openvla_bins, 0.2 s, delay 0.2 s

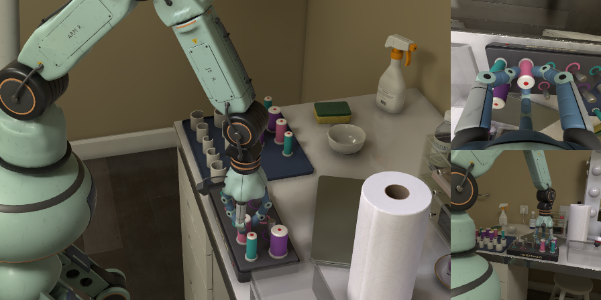R 40 154 1523, 0 81 58, 19 -57 80, 22, tips 0 -19 146, 16 9 147, -17 10 146. Base. Camera 1101, 0 -81 -58

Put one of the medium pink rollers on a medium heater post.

128 127 127 128 128 128 45 128 123 130 134 132 130 122 132 130 128 128 128
